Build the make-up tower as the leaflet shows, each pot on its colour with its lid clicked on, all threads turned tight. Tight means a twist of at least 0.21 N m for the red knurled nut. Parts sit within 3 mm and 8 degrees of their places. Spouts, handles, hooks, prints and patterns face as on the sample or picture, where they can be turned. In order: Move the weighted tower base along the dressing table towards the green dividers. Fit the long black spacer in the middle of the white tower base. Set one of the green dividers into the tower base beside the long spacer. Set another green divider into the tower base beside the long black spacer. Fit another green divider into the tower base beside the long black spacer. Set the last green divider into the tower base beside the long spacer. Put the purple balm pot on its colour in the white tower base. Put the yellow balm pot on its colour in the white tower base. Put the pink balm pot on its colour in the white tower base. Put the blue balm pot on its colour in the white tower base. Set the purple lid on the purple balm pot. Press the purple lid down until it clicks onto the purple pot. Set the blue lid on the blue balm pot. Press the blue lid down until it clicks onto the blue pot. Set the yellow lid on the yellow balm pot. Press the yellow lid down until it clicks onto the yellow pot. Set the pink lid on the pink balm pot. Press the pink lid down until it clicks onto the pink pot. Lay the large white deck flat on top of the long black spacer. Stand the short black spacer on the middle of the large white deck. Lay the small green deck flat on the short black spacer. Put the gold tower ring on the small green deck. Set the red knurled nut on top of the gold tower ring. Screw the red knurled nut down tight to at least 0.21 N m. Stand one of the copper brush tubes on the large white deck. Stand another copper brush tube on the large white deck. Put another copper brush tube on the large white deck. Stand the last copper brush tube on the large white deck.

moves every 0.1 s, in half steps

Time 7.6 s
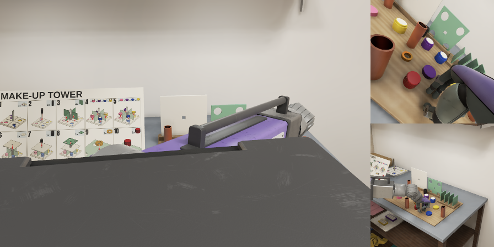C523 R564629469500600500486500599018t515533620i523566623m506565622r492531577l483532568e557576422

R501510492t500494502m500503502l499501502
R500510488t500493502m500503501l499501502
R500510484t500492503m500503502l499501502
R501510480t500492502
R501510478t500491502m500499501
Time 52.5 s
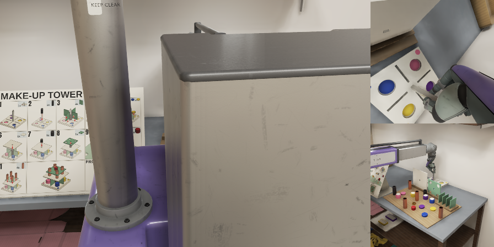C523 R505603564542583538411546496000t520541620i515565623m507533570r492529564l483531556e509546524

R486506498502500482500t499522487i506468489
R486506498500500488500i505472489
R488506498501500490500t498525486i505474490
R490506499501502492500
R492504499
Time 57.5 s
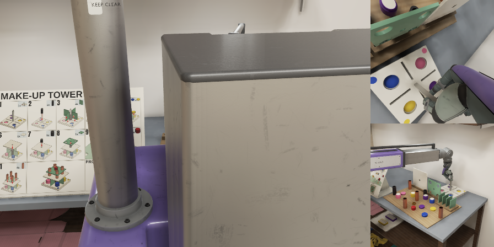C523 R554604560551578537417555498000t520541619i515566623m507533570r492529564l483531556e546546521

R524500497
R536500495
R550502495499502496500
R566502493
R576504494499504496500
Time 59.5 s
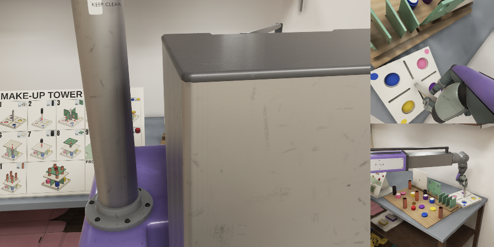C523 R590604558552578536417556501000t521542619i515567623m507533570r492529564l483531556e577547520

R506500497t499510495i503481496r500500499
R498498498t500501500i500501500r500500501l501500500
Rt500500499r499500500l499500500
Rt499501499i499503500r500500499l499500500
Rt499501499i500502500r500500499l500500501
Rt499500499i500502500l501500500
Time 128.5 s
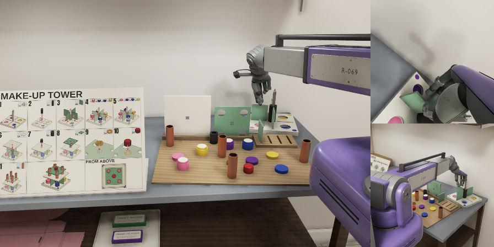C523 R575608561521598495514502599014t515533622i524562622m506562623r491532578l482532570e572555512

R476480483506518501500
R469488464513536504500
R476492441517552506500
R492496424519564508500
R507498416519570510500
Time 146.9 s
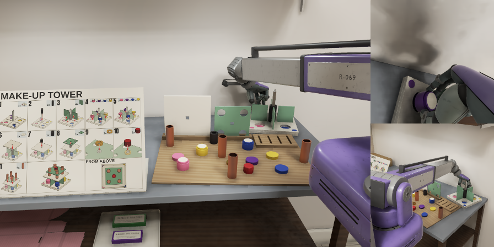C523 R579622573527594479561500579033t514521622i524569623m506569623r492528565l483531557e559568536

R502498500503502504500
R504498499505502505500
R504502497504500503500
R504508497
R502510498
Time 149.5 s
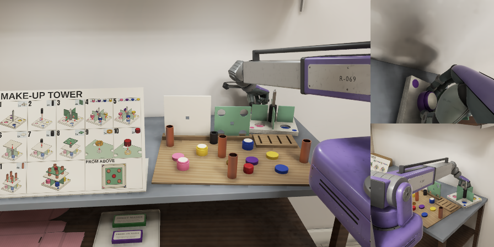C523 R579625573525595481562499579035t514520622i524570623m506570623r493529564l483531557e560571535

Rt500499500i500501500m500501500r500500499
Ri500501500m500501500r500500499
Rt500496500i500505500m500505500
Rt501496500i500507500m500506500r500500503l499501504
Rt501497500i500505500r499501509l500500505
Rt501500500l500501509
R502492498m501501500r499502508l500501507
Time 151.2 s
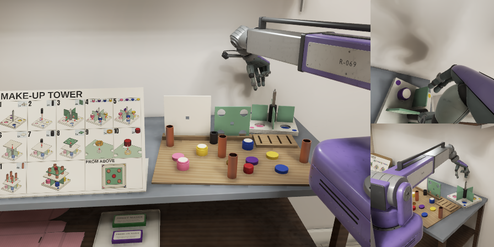C523 R573591563521596484551503586052t515514622i524580623m507581623r492531578l482532570e560540522

R431474390496462519500
R429490386499460520500
R428500384499458520500
R426502383499458520500
R426502385501458520500
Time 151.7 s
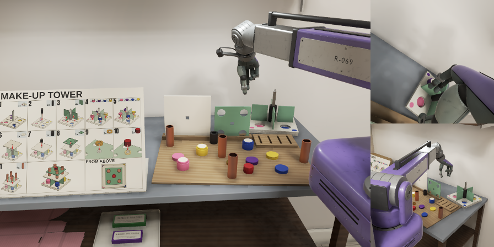C523 R554588535511599488517510598052t515514622i524581623m507581623r492531578l482532570e558536491

R424504385501458520500
R425510387503458520500
R423520389503458520500
R422532395504460518500
R421546405504462516500
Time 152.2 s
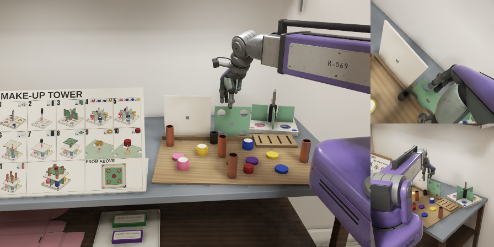C523 R536591510500600493483507598052t515514622i524581623m507581623r492531578l482532570e557539463

R420566416504464516500
R427584435504468514500
R439598462503478510500
R454596484501486508500
R471576498
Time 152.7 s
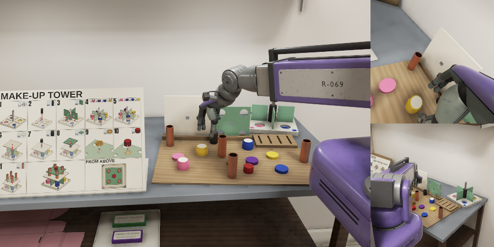C523 R516613494492600496457500590052t515514622i524581623m507581623r492531578l482532570e551558453

R486546504
R496520503
hold
hold
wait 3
R502498502
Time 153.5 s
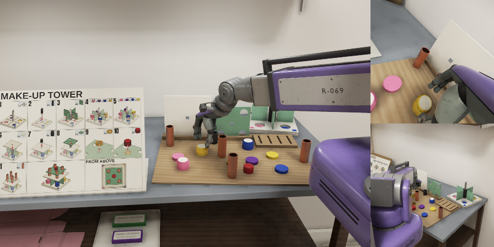C523 R514619494490599495456500590052t515514622i524581623m507581623r492531578l482532570e550563454

hold
hold
R502500500
hold
hold
R502506500
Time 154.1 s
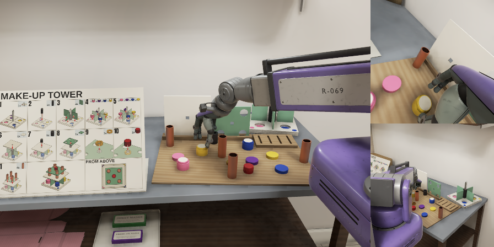C523 R514619494491599495456500590052t515514622i524581623m507581623r492531578l482532570e550563455

R502514500
R500524500
R500528500t500501500m500498500
R502526500t500505500i500497500m500495500
R502518500
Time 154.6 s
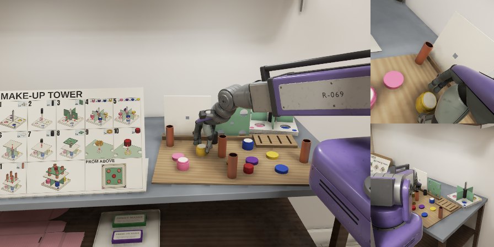C523 R514625495491599495456500590050t515515622i524580623m507579623r492531578l482532570e549568455

R502508500m500495500
Ri500497500m500495500
Ri500495500m500495500
Rt500501500i500493500m500495500
Rt500502500i500493500m500495500
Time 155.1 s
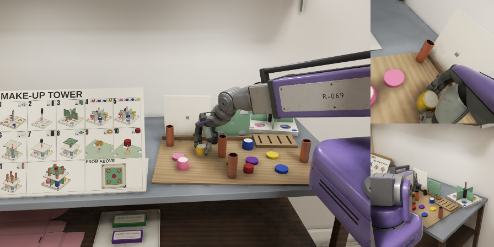C523 R514626495490599495456500590040t515519622i524575623m507572623r492531578l482532570e549569455

Rt500504500i500493500m500495500
Rt499500500i500493500m499500500
Rt500503499i500497499m500499499
Rt500511498i499495499m500496499r500499498l501500499
Rt501516496i499494498m500493498r500499496l502499496
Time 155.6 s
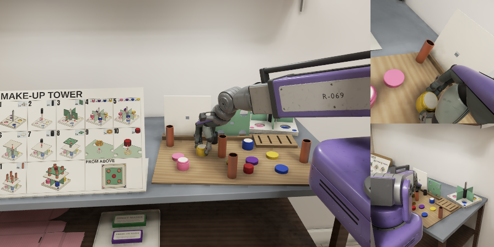C523 R514626495490599495456500590036t515518622i524569623m506569623r492531578l482532570e549569455

Rt501513498i499494499m500495499
R502490500t502513497i499493499m500494498r500499496l502499496
R502476500r500499496l501499496
R502452500r500499496l501499496
R504428501r500499496l501499496
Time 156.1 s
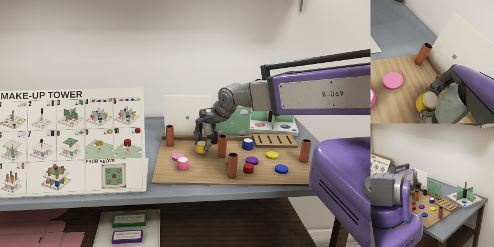C523 R514622495490599495456500590034t516520622i524569623m507569623r492530572l483531563e550565455

R515404510500498500500r500499496l501500496
R529384520t501515497i499491498m499493498r500499496
R545380534500496500500t501516496i498490498m499492497r500499496l500500498
R563388550500494500500t501518495m499491497r500499496l500500498
R579408564500492500500r500500496
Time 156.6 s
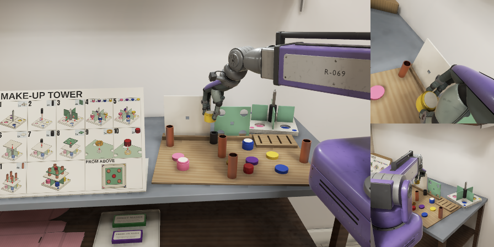C523 R522595501491599495454500589033t516520622i524569623m506568622r492528567l483530558e557544460

R592426575500492500500i499490498l500501499
R601444582502492500500
R606460585502492500500
R608474587500490500500r500501497
R608484587500490500500
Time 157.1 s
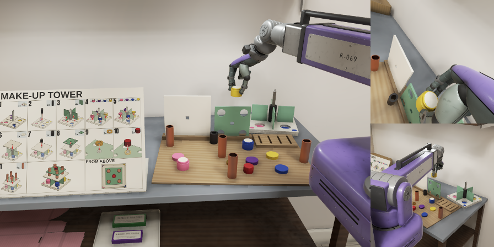C523 R547582522491599494447500585033t516521622i524569623m506568622r492529565l483531557e578533479

R608490587500490500500
R610496586502492500500
R610498586502492500500
R608500585500492498500
R610498588500490498500
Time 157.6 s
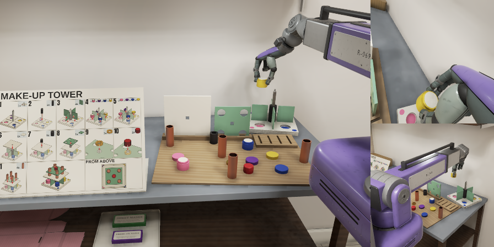C523 R572581542491599494441499580033t516521622i524569623m506568622r492529564l483531557e601532502

R610498588500490500500
R601498580502492500500
R588500569502494500500
R572520555500494498500
R552554540500496500500
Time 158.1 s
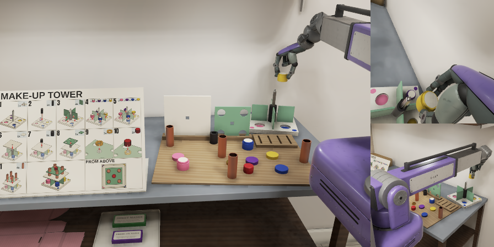C523 R598582564492599493434500575033t516521622i524569623m506568622r492529564l483531557e622533524

R536590526500498500500
R522616515t500518495
R513626508502498500500
R507628505
R504606501
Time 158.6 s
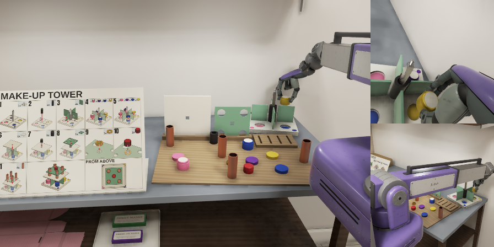C523 R604611568492599493433500574033t515521622i524569623m506568622r492529564l483531557e628558529

R502574498
R501538496
R501514496
hold
R500496500
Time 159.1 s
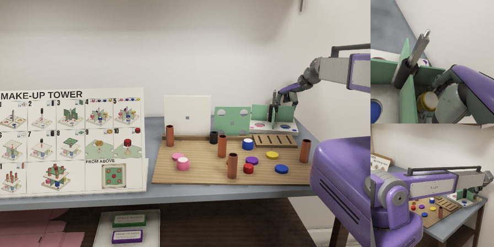C523 R604622568492599493433499574033t515521622i524569623m506568622r492529564l483531557e628568529

hold
hold
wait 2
R499496496
hold
hold
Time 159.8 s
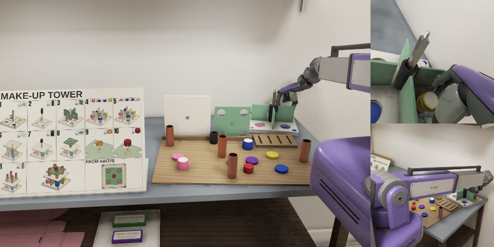C523 R604622568492599493433499574033t515521622i524569623m506568622r492529564l483531557e627567529

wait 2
R500500500
R500502500
R500506500
R500508498
R502510498
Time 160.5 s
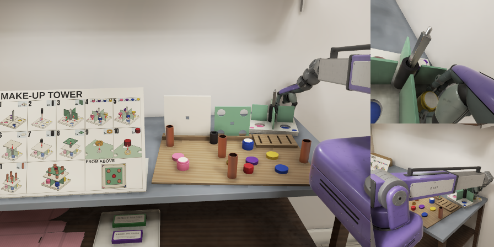C523 R604624568492599493433499574033t515521622i524569623m506568622r492529564l483531557e627569529

R502510498
R502510498
R500510498
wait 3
R500504498
R500506498
hold
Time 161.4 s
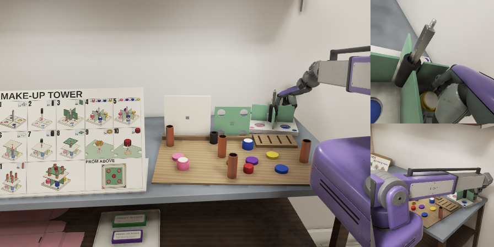C523 R604626569492599494433499574033t515521622i524568623m506568622r492529564l483531557e627571529

R500498500
hold
R502500498
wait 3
R500498498t502515497i498491499m501493498
Rt501506499i499496499m500497499r500500499
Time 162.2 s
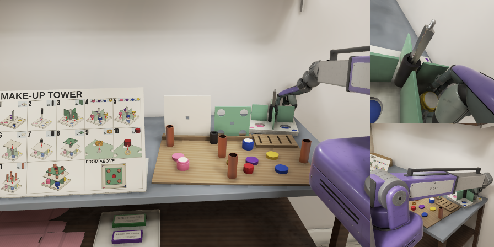C523 R604625569492599493433499574033t515520622i524569623m506568623r492529564l483531557e627571529

Rt500499500i500500499m499500500r500500501l501500500
Ri500501500m499501500r499500500l499500500
Rm500501500r500500499l499500500
Rt500499500i500501500m500501500r500500499l500500501
Rt500498500i500502500m500503500l501500500
Rt500495500i500507500m500507500r500500503l501500503
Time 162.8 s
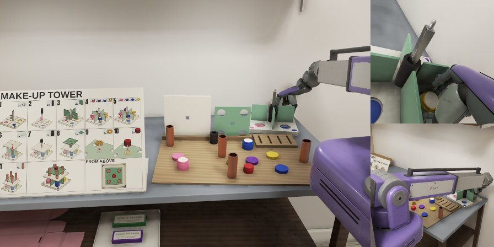C523 R604626569492599493433499574039t515518622i524571623m505571623r492529564l483531557e627571529

Rt500496500i500507500m501507500r500499505l500500504
Rt500499500r499501509l500500509
R502490498t500502500l500500505
R502476498t500503500r499501505l500501508
R502460498r500501503l500501506
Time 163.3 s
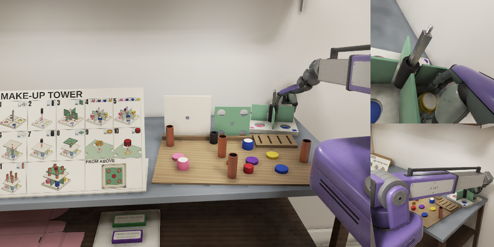C523 R604623568492599493433499574046t515517622i524578623m506577623r492530574l482531566e627569529

R500448498r500501503l500501506
R500432498r500501503l500501502
R497412496l500501502
R493388491500500498500t500497500i500503500m500504500l500501502
R481376480502500498500
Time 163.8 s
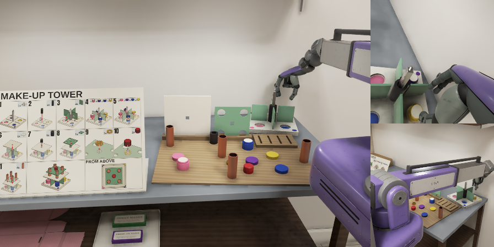C523 R603602568493600493433500574048t515516622i524579623m506579623r492531578l482532570e626553528

R465390464504498497500i500503500m500503500
R447426448506498497500
R429464433505498495500
R410488417507496493500
R401496406509496493500
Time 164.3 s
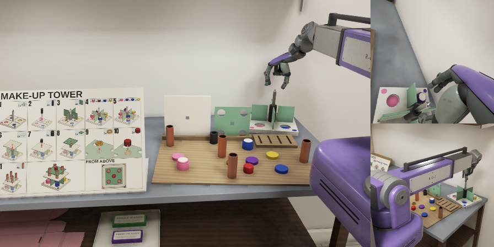C523 R586589552498600499431499572051t515515622i524581623m506581623r492531578l482532570e612538512

R398498402509496493500
R398498402509496493500
R396498403509494493500
R396498403509494493500
R397498405509496491500
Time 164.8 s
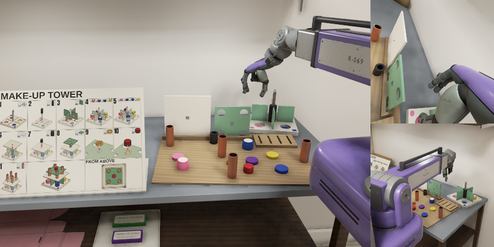C523 R562589530504600507429498570051t515515622i524581623m506581623r492531578l482532570e588538486

R395500407509496491500
R393500407507496493500
R393502409507496493500
R394506411509496493500
R394510411509496493500
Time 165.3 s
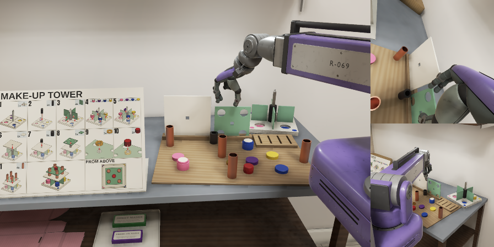C523 R532590505513598516426499568052t515515622i524581623m506581623r492531578l482532570e565539462

R393516409507494493500
R397522409507494493500
R401530408507496493500
R409542407507496493500
R417558408507496493500
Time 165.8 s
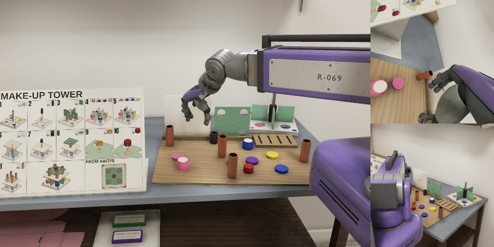C523 R507598482519595523424499565052t515515622i524581623m506581623r492531578l482532570e542545441

R433576418505496493500
R449592436503498496500
R466588458502498498500
R483566480
R497538494
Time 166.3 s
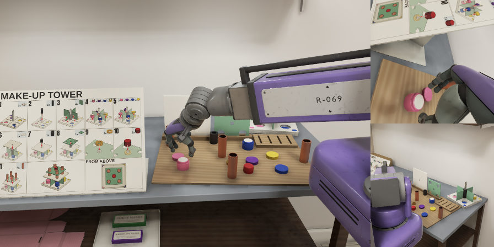C523 R497617471522594527423500563052t515515622i524581623m506581623r492531578l482532570e530562429

R502516500
hold
hold
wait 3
R502500502
hold
